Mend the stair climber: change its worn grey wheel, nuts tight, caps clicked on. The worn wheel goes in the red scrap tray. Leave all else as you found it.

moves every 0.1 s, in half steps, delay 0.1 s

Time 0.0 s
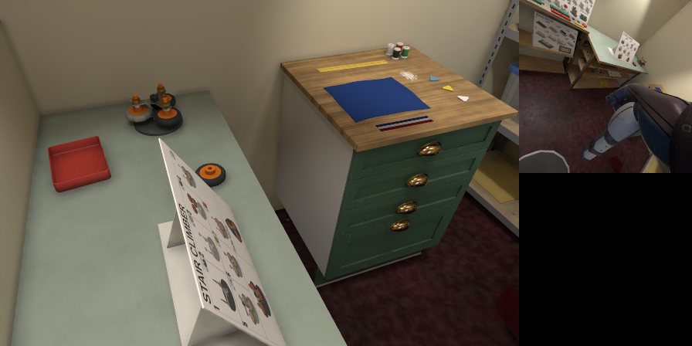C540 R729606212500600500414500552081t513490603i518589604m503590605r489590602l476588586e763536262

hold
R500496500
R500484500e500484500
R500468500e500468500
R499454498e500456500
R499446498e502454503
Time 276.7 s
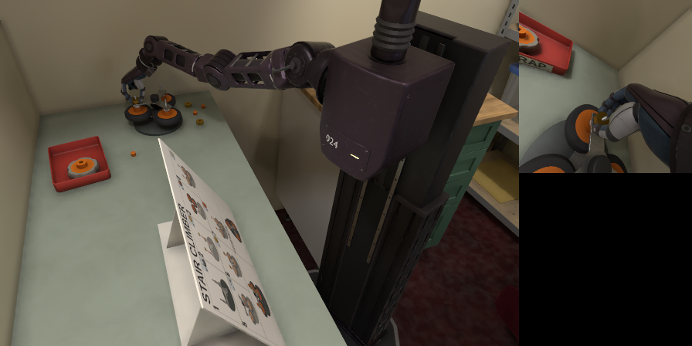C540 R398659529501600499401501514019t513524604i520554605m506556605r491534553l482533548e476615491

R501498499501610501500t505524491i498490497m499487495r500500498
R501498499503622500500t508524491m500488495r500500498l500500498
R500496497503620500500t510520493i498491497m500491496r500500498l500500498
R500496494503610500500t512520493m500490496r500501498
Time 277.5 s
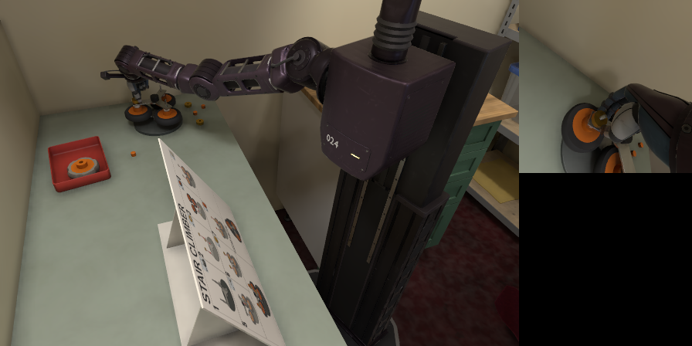C540 R399659530500600499480501598012t504528602i521554605m505551604r492534548l482534543e467615479

Rt510507499i499496499m500499500r500501499
Rt510505500i499497499m500500499
Rt510504500i499498499m500501500r500501500
Rt510499501i499501500m500503501r500500501l500500501
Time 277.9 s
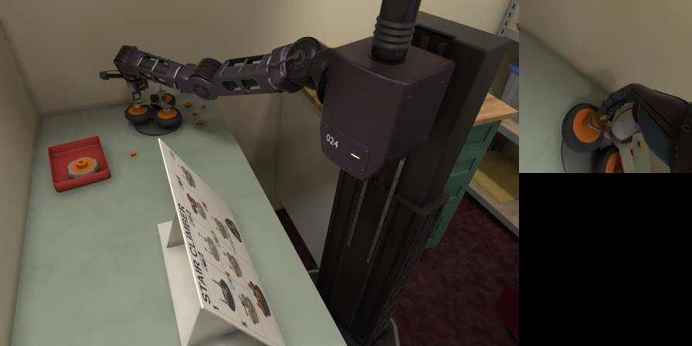C540 R399659530500600499481501598014t503527603i520555605m505553604r492535547l482535543e466615479

R496496493501500501500t510492501i500505500m500507501r500499505l501499504
Rt509491501i500506500m500508501l501498507
R499494496500482500500t504493500i500505500m500507500r500499506
R503480497500444500500m500503500
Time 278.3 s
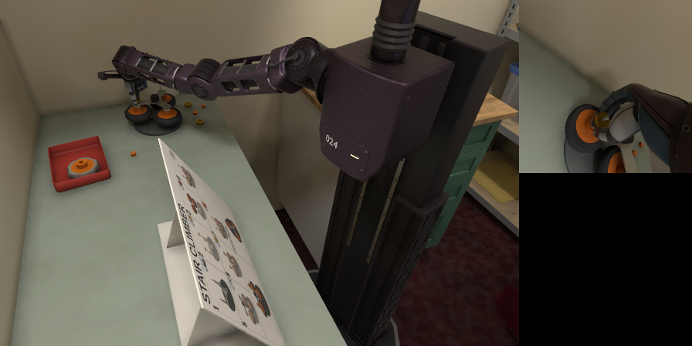C540 R398658529500600500480500598029t512519604i520560605m505561605r492534552l482533548e466615478

R506466500500430500500r500499502
R506460500501454501500t500500501r500500501
R511460506
R526462519500498500500
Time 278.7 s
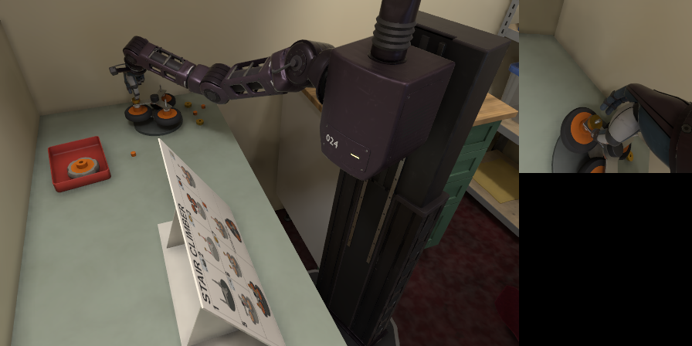C540 R398652530500600500447500585034t513516604i520562605m505563605r492534555l482533550e473620484

R547464539
R562474552e545502546
R570482558e564494563
R577494565e570492564
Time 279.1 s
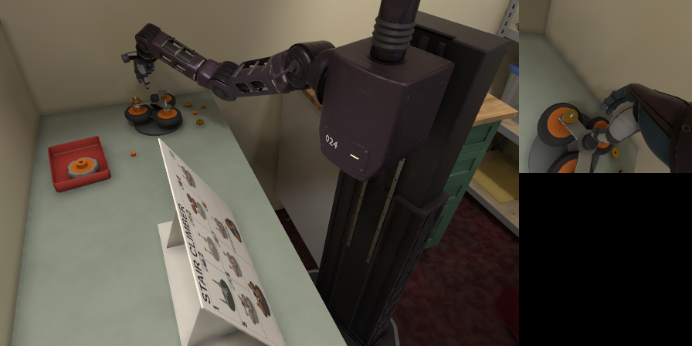C540 R408647538500600500447500585033t513517605i520562605m505563605r492534555l482533550e479621490

R583504573e565504544
R585528571e556518525
R581546567
R570572558
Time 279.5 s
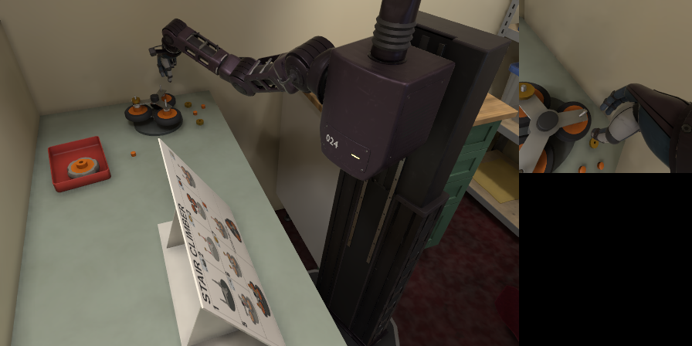C540 R424649552500600499447500585033t513517605i520562605m505563605r492534555l482533550e492622499

R555590547
R536594530
R522584515
R508564503
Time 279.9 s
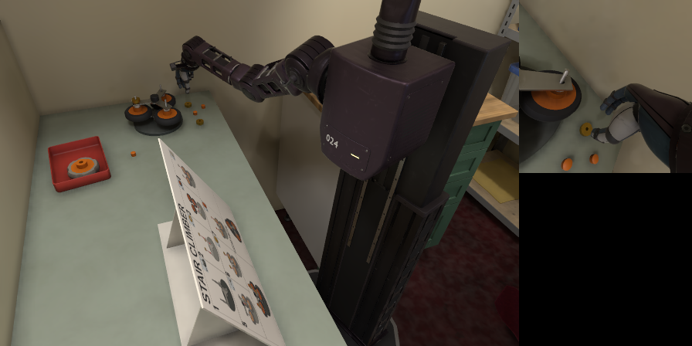C540 R434666561500600499447501585033t513517605i520562605m505563605r492534555l482533550e499627499

R504544499
R500524497
hold
hold
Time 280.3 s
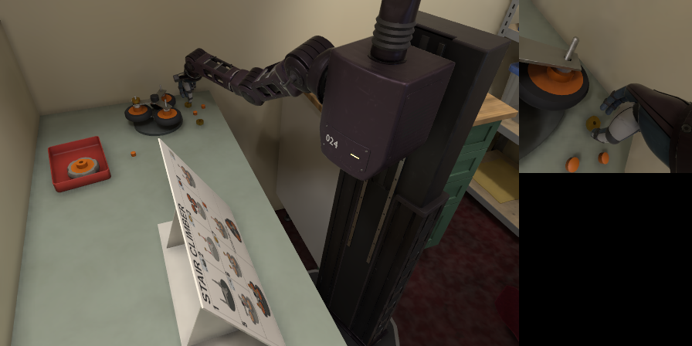C540 R435675562500600499447501585033t513517605i520562605m505563605r492534555l482533550e499629498

hold
R502498496
hold
R502508496
R504520496
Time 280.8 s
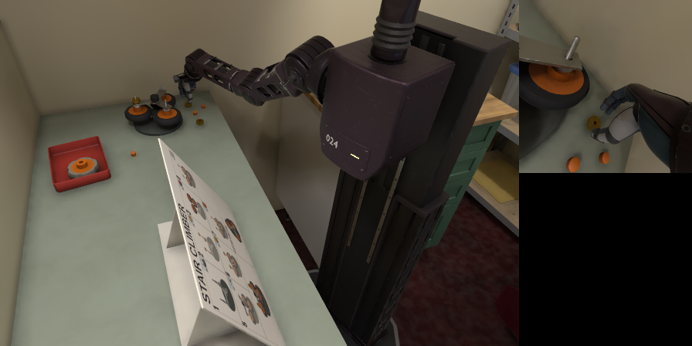C540 R435675562500600500447500585033t513517605i520562605m505563605r492534555l482533550e499629498

R504526496
R502524496t500505499i500497500m500497500
R500516497t500506499i500496500m500495500
R500508497t500505500i500496500
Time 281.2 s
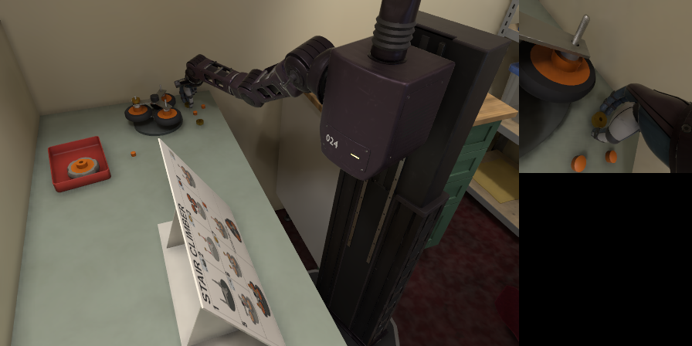C540 R435680562500600500447500585029t513519604i520561605m505561605r492534555l482533550e498630497

Rt500503500i500496500m500495500
Rt500503500i500496500m500495500
Rt499500500i501500500m501500500
Rt500505499i500499500m500499499
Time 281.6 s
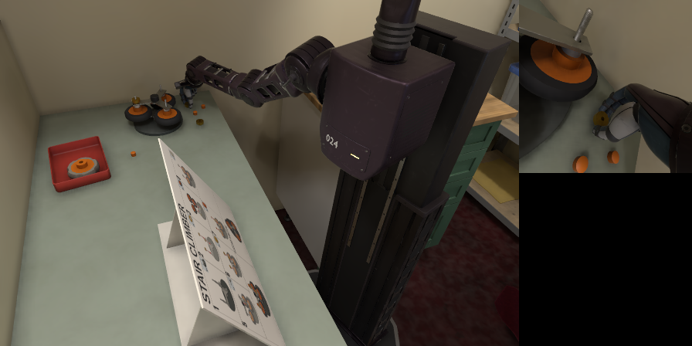C540 R435681562500600500447500585022t513522605i520557605m505556605r492534555l482533550e498630497

R502496496t501510497i499497499m500497498r500500498l500500498
R502490496t501511497i499496499
R500478497500498500500i499495499m500494499r500500498
R500466497500496500500i500494499r500500498l501500498
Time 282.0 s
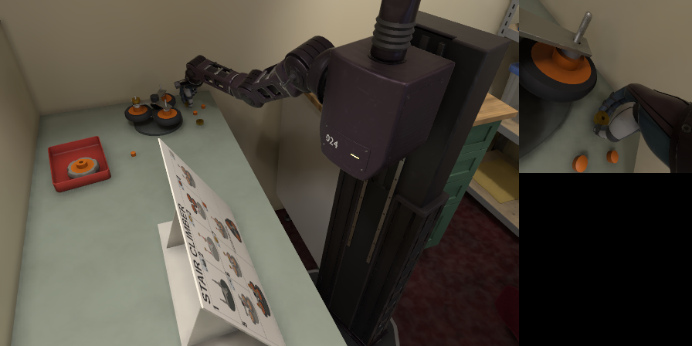C540 R435680561500600500447500585020t513524604i520557605m505557605r492534553l482533548e498630497

R496448496500492500500m500494498r500500498
R492434491500488500500t500510498r500500498l500500498
R481418485500484500500r500500498l500500498
R470406479500480500500t501511497r500500498
